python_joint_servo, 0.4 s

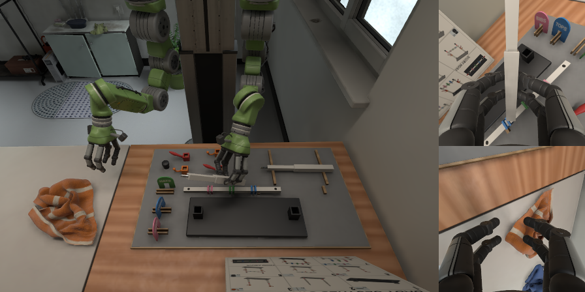R joints 20 -14 52 98 52 -138 47, 500 -350 117, 43 -16 -89, 86 -21 46, 40, tips 18 -28 147, 18 28 147, -18 28 147, -18 -28 147. L joints -8 -30 78 75 40 -97 78, 579 86 145, 64 -26 -72, -66 -68 -33, 13, tips 18 13 146, 18 -16 146, -18 -15 146, -18 14 145. Torso joints 596. Base. Camera 999 80 786, -66 -2 -75, -2 100 -2
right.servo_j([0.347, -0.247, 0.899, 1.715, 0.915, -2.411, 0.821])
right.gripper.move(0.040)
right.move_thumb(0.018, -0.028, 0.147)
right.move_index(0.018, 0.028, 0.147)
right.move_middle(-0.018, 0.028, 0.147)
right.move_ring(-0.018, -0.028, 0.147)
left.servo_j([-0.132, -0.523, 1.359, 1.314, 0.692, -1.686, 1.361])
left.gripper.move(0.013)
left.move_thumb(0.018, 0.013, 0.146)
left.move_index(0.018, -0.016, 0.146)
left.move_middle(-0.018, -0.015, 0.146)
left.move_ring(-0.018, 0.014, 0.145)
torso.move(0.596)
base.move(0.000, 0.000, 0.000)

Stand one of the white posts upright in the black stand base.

left.servo_j([-0.236, -0.568, 1.230, 1.442, 0.426, -1.300, 1.506])
left.gripper.move(0.000)
left.move_thumb(0.018, -0.018, 0.126)
left.move_index(0.018, 0.029, 0.115)
left.move_middle(-0.018, 0.028, 0.115)
left.move_ring(-0.018, -0.027, 0.118)
